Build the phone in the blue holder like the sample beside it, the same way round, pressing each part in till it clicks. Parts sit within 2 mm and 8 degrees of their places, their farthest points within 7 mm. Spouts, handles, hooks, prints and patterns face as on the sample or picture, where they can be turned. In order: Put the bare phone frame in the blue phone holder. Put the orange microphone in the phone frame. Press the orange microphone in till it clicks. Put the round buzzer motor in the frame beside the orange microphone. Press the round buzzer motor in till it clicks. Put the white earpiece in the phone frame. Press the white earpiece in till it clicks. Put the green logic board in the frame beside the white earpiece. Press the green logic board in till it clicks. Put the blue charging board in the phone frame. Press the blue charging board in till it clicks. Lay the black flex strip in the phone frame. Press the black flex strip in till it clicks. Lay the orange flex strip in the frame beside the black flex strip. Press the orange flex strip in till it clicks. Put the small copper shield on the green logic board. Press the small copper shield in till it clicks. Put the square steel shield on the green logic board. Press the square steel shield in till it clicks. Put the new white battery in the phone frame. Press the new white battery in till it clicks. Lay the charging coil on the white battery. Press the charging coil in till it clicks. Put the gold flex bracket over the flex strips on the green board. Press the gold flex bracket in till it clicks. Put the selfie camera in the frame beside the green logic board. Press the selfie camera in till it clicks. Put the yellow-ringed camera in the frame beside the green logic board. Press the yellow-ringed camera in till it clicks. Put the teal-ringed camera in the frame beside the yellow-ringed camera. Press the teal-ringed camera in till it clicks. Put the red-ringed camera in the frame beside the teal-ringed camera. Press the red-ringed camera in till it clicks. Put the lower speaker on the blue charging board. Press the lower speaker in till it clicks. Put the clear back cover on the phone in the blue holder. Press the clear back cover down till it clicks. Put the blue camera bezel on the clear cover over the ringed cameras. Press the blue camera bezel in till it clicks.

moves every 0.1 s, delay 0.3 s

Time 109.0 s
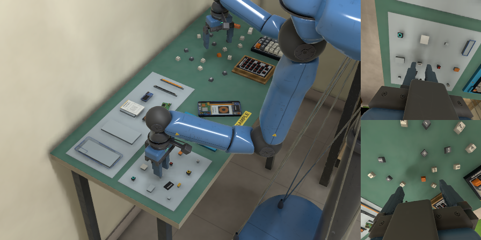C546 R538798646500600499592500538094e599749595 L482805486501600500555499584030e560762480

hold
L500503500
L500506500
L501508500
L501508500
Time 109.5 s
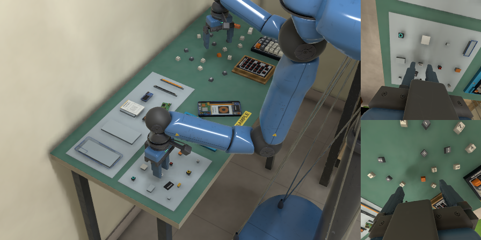C546 R538798646500600499592500538094e599749595 L482806486500600500555500584030e560762480

L500506500
L500503499
hold
hold
L500500500500500500480
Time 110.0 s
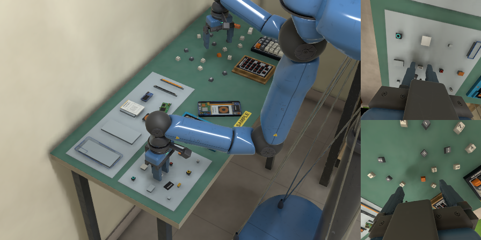C546 R538797646500600499592500538094e599749595 L482810486500600500555500584030e561763480

hold
hold
hold
hold
hold
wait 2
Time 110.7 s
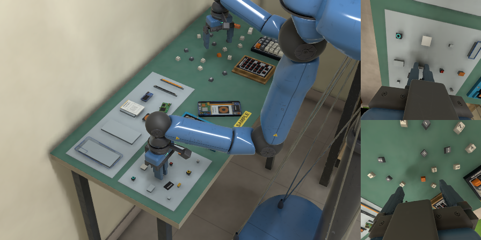C546 R538798646500600499592500538094e599749595 L482810486500600500555500584014e561763480

L501497500
L501494501
L502490506
L503487512
L506488522
L509491531
L511495539
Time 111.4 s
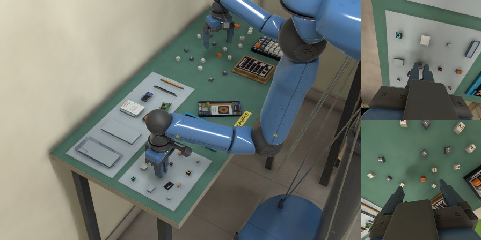C546 R538797646500600499592500538094e599749595 L483806488500600500555500584014e561763480

L512498545
L512500547
L512500547
L513500547
L513500547
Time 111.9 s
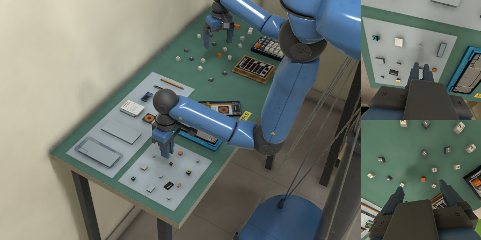C546 R538798646500600499592500538094e599749595 L488803505500600499555500584014e562763482

L512500547
L512500547
L510504541
L508507532
L506508521
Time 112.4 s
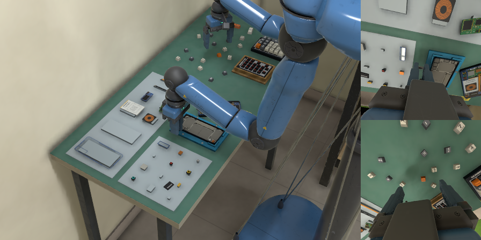C546 R538797646500600499592500538094e599749595 L496803531500600499555500584014e559762487

L503508511
L501506504
L500504501
hold
hold
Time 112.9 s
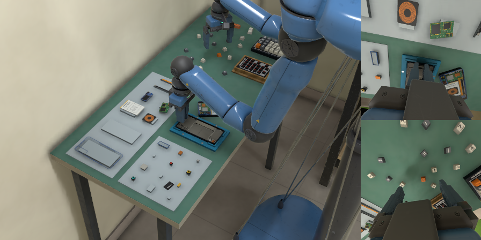C546 R538798646500600499592500538094e599749595 L500807547500600500555500584014e557761492

hold
hold
hold
hold
L501500500500500500510
L501500500500500500507
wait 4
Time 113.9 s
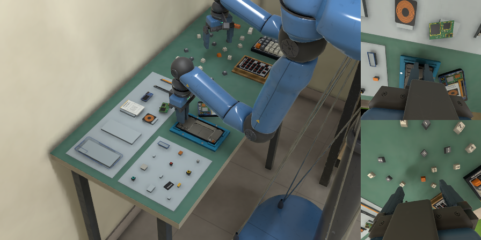C546 R538798646500600499592500538094e599749595 L500808547500600500555500584014e557761492

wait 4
L500499499
L500498497
L501498491
L502499486
L501500489
L500501495
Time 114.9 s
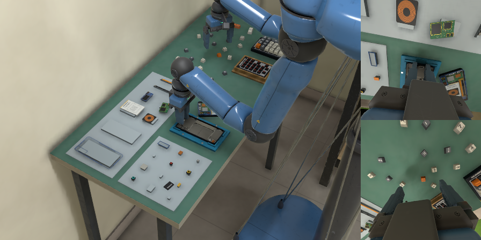C546 R538798646500600499592500538094e599749595 L500808546500600500555500584021e557761492

L500502499
L500504500
L500506500
L501507499
L501509499
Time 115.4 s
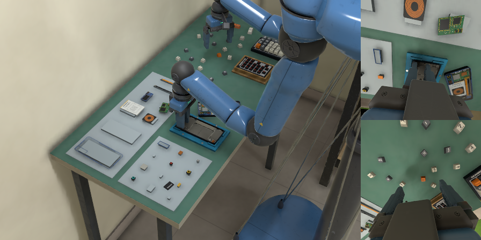C546 R538797646500600499592500538094e599749595 L500808542500600500555500584021e559762489

L501512498
hold
hold
hold
hold
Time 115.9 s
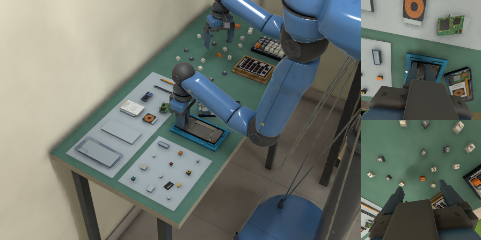C546 R538797645500600500592501538094e599749595 L500809542499600502555499584021e559762489

L501507498
L501503498
L501498499
L501493499498499500524
L498489504499498500500
L495488510500498500540
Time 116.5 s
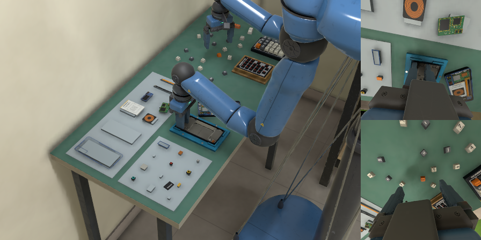C546 R538798646500600499592500538094e599749595 L500809542500600501555499584021e559762489

L489490519500495500540
L484494528500492500540
L479497536500491500540
L477499539500490500533
L479501536500491500500
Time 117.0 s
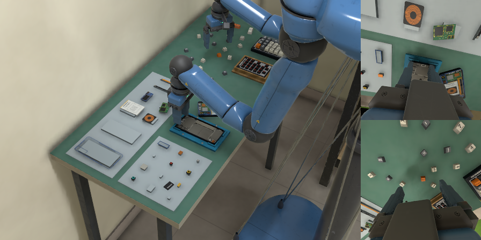C546 R538797645500600499592500538094e599749595 L497804549500600500549500587055e553760496

L484504528500492500500
L490504518
L494504510501498501500
hold
L499500501500499500500
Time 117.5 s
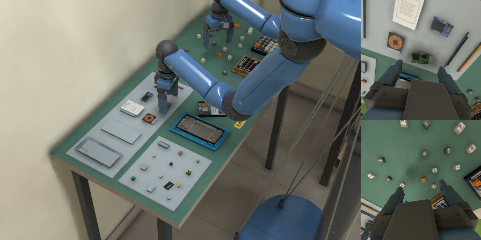C546 R538798646500600499592500538094e599749595 L487804566501600499535501594094e542753509

hold
hold
hold
L499504499500498500500
L498507499500497500500
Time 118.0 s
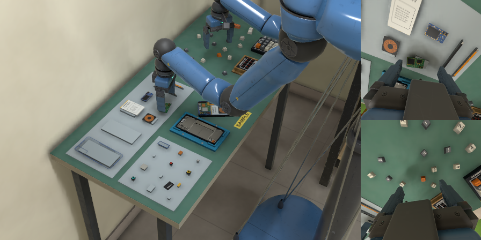C546 R538797646500600499592500538094e599749595 L486805569500600500532500595094e540752511

L499508500
L500508500501499500500
L500507500
L500504500
hold
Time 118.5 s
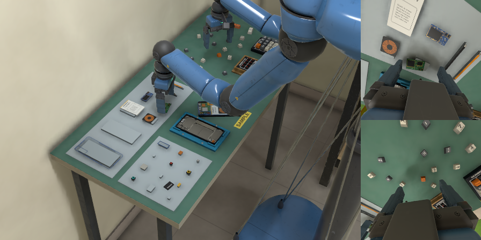C546 R538797646500600499592500538094e599749595 L485808569500600499530500595094e540751511

hold
L500499500500500500460
L500500500500500500460
L500500500500500500460
L501500499500500500460
L501499499500500500469
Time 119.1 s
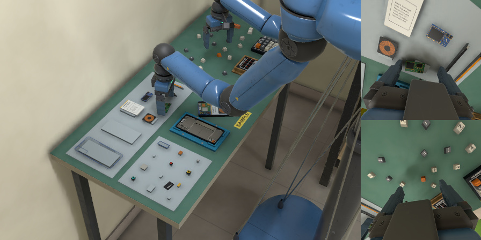C546 R538798646500600499592500538094e599749595 L485810569500600500529500596094e540752511

hold
hold
hold
hold
hold
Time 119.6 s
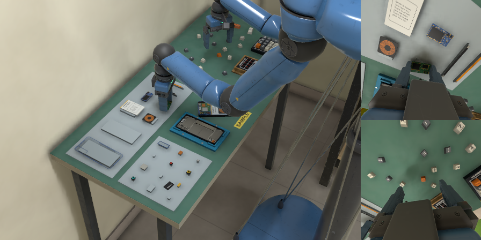C546 R538798646500600499592500538094e599749595 L485810569500600500529500596048e540752511

L500498500
L500494500
L504489496500502500500
L509486491500503500500
L516487483500506500500
L523490475499509500500
L528495468499510500500
L531500465500511500500
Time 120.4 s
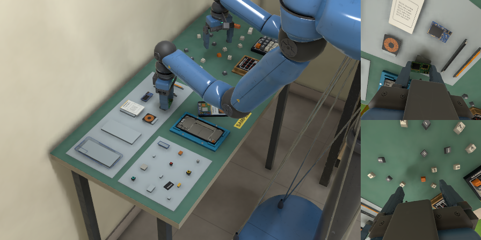C546 R538798646500600499592500538094e599749595 L487806567500600500532500595048e542753509

L529504468500511500500
L524508475499509500500
L515509484499506499500
L508509491500503499500
L503507497500501500500
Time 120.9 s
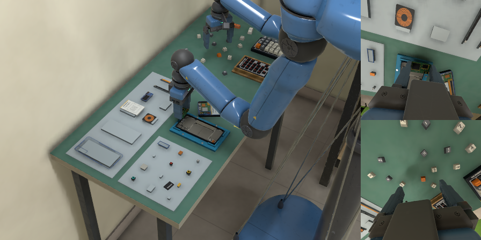C546 R538797646500600499592500538094e599749595 L501804550500600500549500587048e556761494

L501504499
L500501500
hold
hold
hold
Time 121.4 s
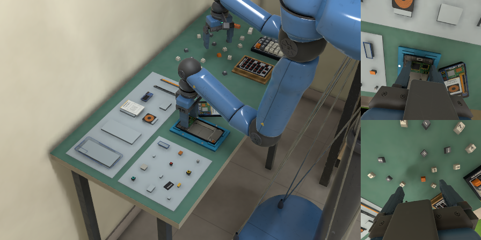C546 R538798646500600499592500538094e599749595 L506808545500600500555500584048e561762489

hold
L500500500500500500510
L500500500500500500507
hold
hold
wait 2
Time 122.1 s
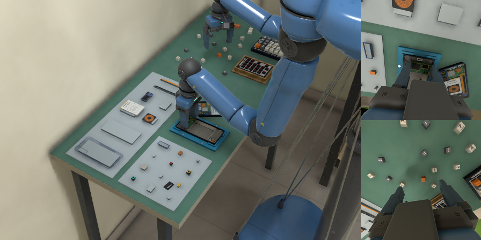C546 R538798646500600499592500538094e599749595 L506808545500600500555500584056e561762489

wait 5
L500499500500500500460
L501499500500500500460
L500499500500500500460
L500499500500500500460
L500500500500500500465
hold
hold
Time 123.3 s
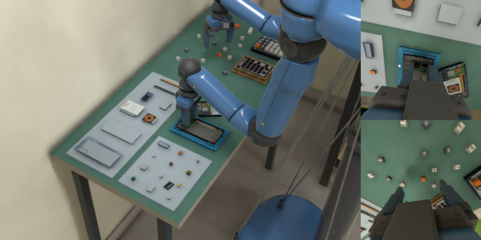C546 R538798646500600499592500538094e599749595 L506808545500600500554500584020e561762489

hold
hold
L500501499
L500503499
L501507500
L501510500
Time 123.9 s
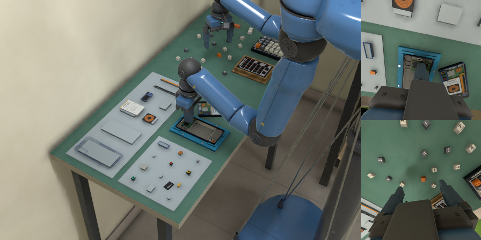C546 R538798646500600499592500538094e599749595 L506808545500600500555500584000e561762489

L501514499
L501516499
L501516499
hold
hold
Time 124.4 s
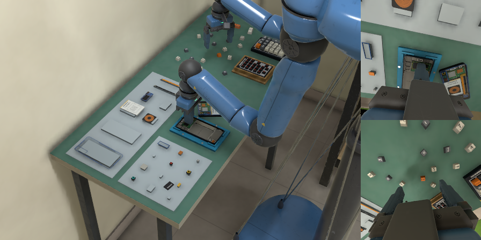C546 R538797645500600500592501538094e599749595 L506809545499600500554500584000e561762489

hold
L501511499
L501505499
L501499499
L501494500500500499513
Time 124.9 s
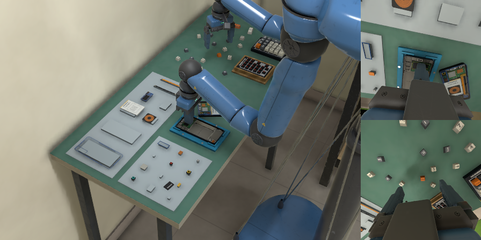C546 R538797645500600499592501538094e599749595 L506809545499600500554500584000e561762489

L497489504
L492487508500500500525
L484490514
L475493522500500500538
L468497528
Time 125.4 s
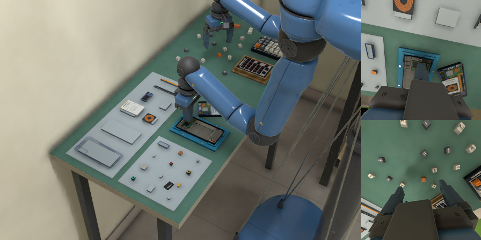C546 R538797646500600499592500538094e599749595 L505806547500600500554500584000e560762490

L464499531500500500528
L463499532
L463499532501501501512
L463499531
L464500531
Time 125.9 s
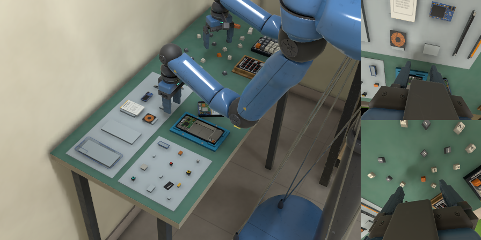C546 R538798646500600499592500538094e599749595 L487803563501600499555500584051e543754507

L468502527
L474504522
L483505515
L492504508
L497502503
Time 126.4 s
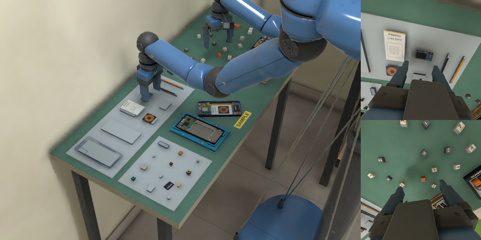C546 R538798646500600499592500538094e599749595 L470804577500600500555500583063e528741520

hold
hold
hold
hold
L501504499
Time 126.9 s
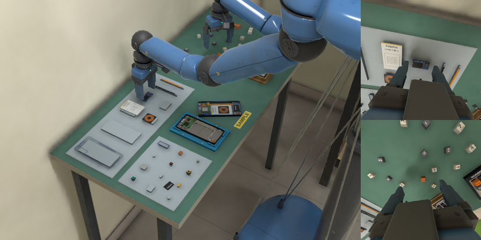C546 R538797646500600499592500538094e599749595 L467805581500600500555500583063e523734526

L502507499
L502508499
L501508500500499500500
L500506500
L500503500
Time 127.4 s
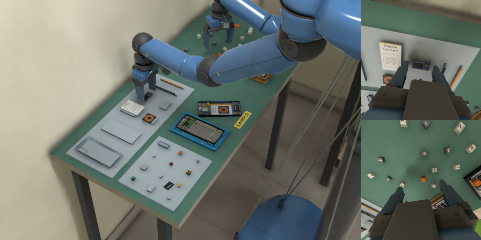C546 R538798646500600499592500538094e599749595 L467808581500600500555500583063e523735525

hold
hold
L501500499500500500480
hold
hold
hold
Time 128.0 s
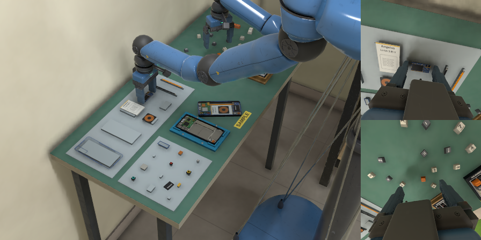C546 R538798646500600499592500538094e599749595 L467810581500600500555500584063e523734526

hold
hold
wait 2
L500497500
L501494500
L505490497
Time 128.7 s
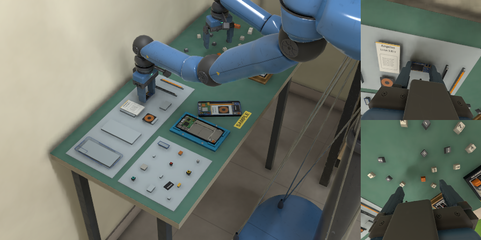C546 R538798646500600499592500538094e599749595 L467810581500600500555500584048e523734526

L510486492
L519487484
L529490477
L537495472
L541499469
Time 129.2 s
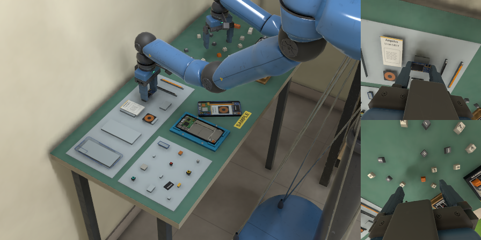C546 R538798646500600499592500538094e599749595 L470805578500600500555500584048e526738523

L542500467
L542500467
L542501467
L542501467
L542501467
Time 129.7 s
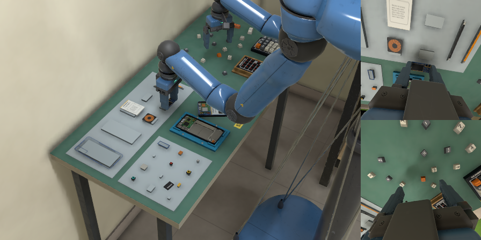C546 R538798646500600499592500538094e599749595 L493803560499600501554500584048e548757502

L543501467
L543501467
L541501469
L535504473
L528507478
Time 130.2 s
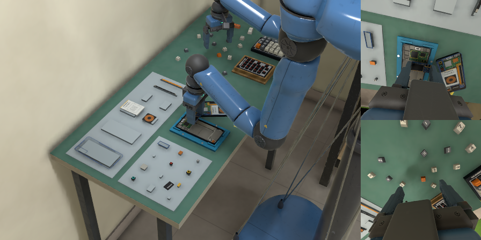C546 R538798646500600499592500538094e599749595 L514803543500600500555500584048e564763486

L518509485
L510509492
L504507497
L501504499
L500502500
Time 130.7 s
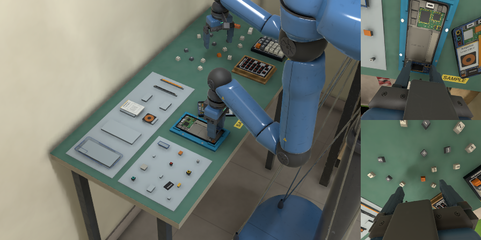C546 R538797646500600499592500538094e599749595 L529806530500600500555500584048e578762469

hold
hold
hold
hold
L500499500500500500510
L500499500500500500507
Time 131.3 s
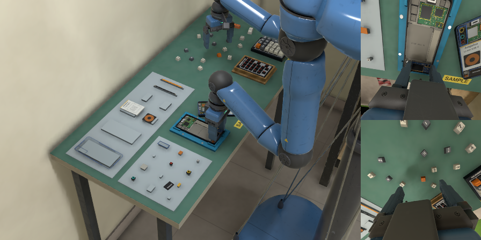C546 R538798646500600499592500538094e599749595 L530808530500600500555500584048e579762468

hold
hold
hold
hold
hold
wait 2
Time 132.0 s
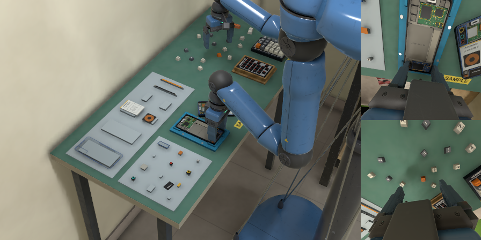C546 R538798646500600499592500538094e599749595 L530808530500600500555500584057e579762468

hold
L500500501
L499499501500500500460
L499499501500500500460
L499500500500500500460
L500500500
L500500500500500500460
L500499500500500500464
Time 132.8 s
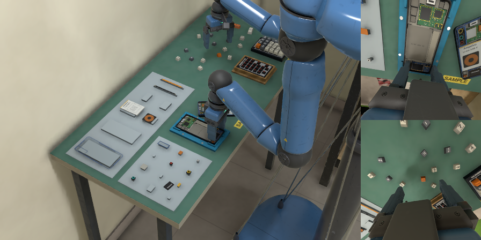C546 R538798646500600499592500538094e599749595 L529808530500600500555500584055e579762469

hold
hold
hold
hold
hold
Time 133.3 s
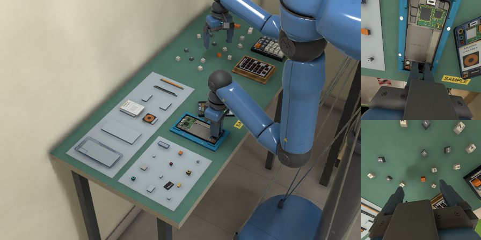C546 R538798646500600499592500538094e599749595 L529808530500600500555500584002e579762469

L501502500
L501504500
L500507499
L500510499
L501513500
L501515500
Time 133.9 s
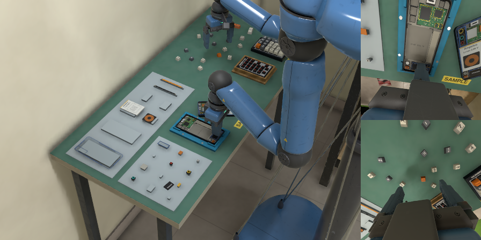C546 R538798646500600499592500538094e599749595 L529808530500600500554500584000e579762469

L501516499
hold
hold
hold
L501510499
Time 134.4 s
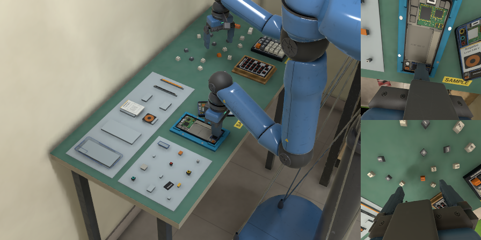C546 R538797645500600500592501538094e599749595 L529809530499600500554500584000e579762469

L501505499
L501499499
L500493500500500500510
L497489504500500500507
L493488510500500500509
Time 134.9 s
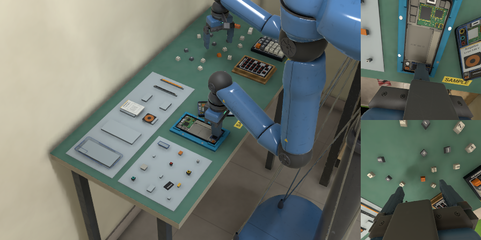C546 R538798646500600499592500538094e599749595 L529809530500600500555500584000e579762469

L487490518
L480493526500500500503
L474496533
L471499538500500500510
L470500539
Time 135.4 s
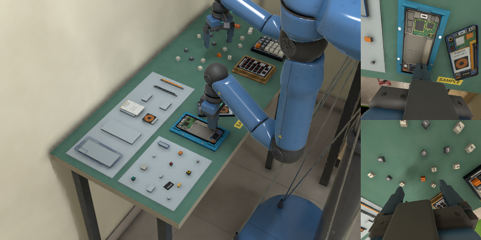C546 R538797645500600499592500538094e599749595 L525804536500600500554500584004e575763474

L470500538500500500504
L470499538
L470499538501500500504
L470500538
L470500538500500501504
